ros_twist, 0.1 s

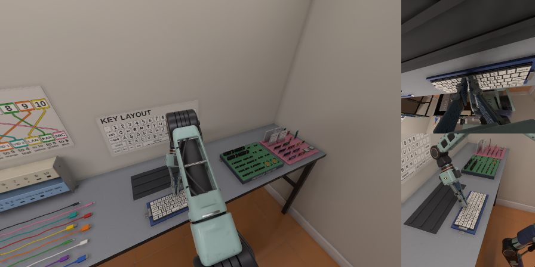R 466 -90 41, -51 35 -79, -31 -93 -21, 7. Camera -8 84 716, 68 -47 -56, -57 -82 0

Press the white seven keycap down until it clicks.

twist: {linear: {x: 0.002, y: 0.002, z: 0.014}, angular: {x: 0.00, y: 0.00, z: 0.00}}
gripper: {position: 0.009}
